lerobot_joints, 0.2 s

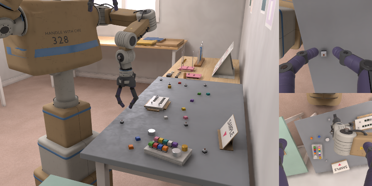R joints 149 -17 -132 52 69 104 -152, 283 27 1356, 0 0 -100, 0 100 0, 126, tips 0 -74 146, 0 74 147. L joints 89 5 -110 97 -71 -3 14, 332 96 918, -1 1 -100, 97 23 -1, 23, tips 0 20 146, 0 -19 146. Torso joints 592. Base. Camera 1039 -750 1378, -56 75 -34, 80 60 -1
{"right_j1.pos": 149.2, "right_j2.pos": -16.9, "right_j3.pos": -131.6, "right_j4.pos": 52.2, "right_j5.pos": 69.3, "right_j6.pos": 103.8, "right_j7.pos": -151.9, "right_grip.pos": 100, "right_thumb_x.pos": 0.0, "right_thumb_y.pos": -74.4, "right_thumb_z.pos": 146.1, "right_index_x.pos": 0.0, "right_index_y.pos": 73.6, "right_index_z.pos": 146.7, "left_j1.pos": 89.3, "left_j2.pos": 5.3, "left_j3.pos": -109.8, "left_j4.pos": 96.5, "left_j5.pos": -70.7, "left_j6.pos": -2.9, "left_j7.pos": 13.8, "left_grip.pos": 18, "left_thumb_x.pos": 0.0, "left_thumb_y.pos": 19.8, "left_thumb_z.pos": 145.9, "left_index_x.pos": 0.0, "left_index_y.pos": -19.3, "left_index_z.pos": 146.5, "t1.pos": 592.2, "forward.pos": 0.0, "left.pos": 0.0, "turn_left.pos": 0.0}

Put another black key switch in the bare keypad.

{"right_j1.pos": 149.2, "right_j2.pos": -16.9, "right_j3.pos": -131.6, "right_j4.pos": 52.2, "right_j5.pos": 69.4, "right_j6.pos": 103.7, "right_j7.pos": -151.8, "right_grip.pos": 100, "right_thumb_x.pos": 0.0, "right_thumb_y.pos": -74.4, "right_thumb_z.pos": 146.1, "right_index_x.pos": 0.0, "right_index_y.pos": 73.6, "right_index_z.pos": 146.8, "left_j1.pos": 87.7, "left_j2.pos": -0.2, "left_j3.pos": -109.9, "left_j4.pos": 90.3, "left_j5.pos": -70.1, "left_j6.pos": -2.7, "left_j7.pos": 13.0, "left_grip.pos": 18, "left_thumb_x.pos": 0.0, "left_thumb_y.pos": 19.8, "left_thumb_z.pos": 145.9, "left_index_x.pos": 0.0, "left_index_y.pos": -19.1, "left_index_z.pos": 146.5, "t1.pos": 592.2, "forward.pos": 0.0, "left.pos": 0.0, "turn_left.pos": 0.0}
